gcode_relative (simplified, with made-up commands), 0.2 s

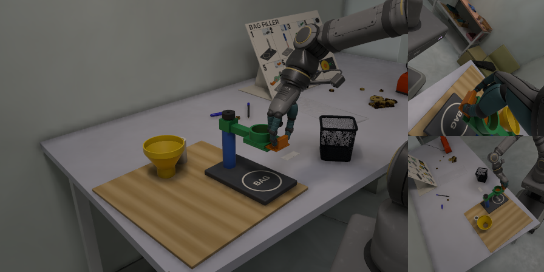R 348 -164 154, 4 -1 -100, 31 95 0, 18, tips 14 18 105, 14 58 105, 5 38 52. Base. Camera 84 578 532, 47 -77 -43, -86 -51 -5

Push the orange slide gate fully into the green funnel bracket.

G91 G1 X0.9 Y-1.3 Z-0.1 A0.0 B0.0 C0.0 S2.1
